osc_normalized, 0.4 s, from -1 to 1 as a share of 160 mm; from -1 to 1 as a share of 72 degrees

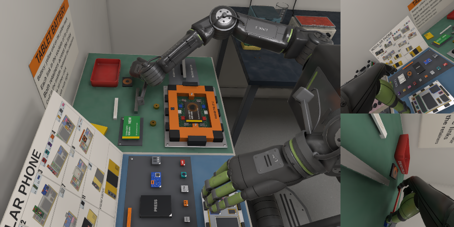R 598 -334 10, -36 -65 -67, 87 -49 0, 56, tips 15 -2 125, 15 93 127, 7 44 63, -10 43 56, -22 42 51. L 409 296 247, 0 0 -100, -100 0 0, 96, tips 15 12 123, 21 -106 124, 4 -106 125, -13 -107 122, -28 -104 102. Base. Camera 577 536 710, -7 -68 -73, -100 3 7

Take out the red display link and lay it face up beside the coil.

[0.005, 0.002, -0.017, 0.000, 0.000, 0.000, 0.16, 0.000, 0.000, 0.000, 0.000, 0.000, 0.000, 0.000, 0.000, 0.000, 0.000, 0.000, 0.000, 0.000, 0.000, 0.000, 0.002, 0.001, -0.001, 0.000, 0.000, 0.000, -1.00, 0.000, 0.000, 0.000, 0.000, 0.000, 0.000, 0.000, 0.000, 0.000, 0.000, 0.000, 0.000, 0.000, 0.000, 0.000, 0.000, 0.000, 0.000]
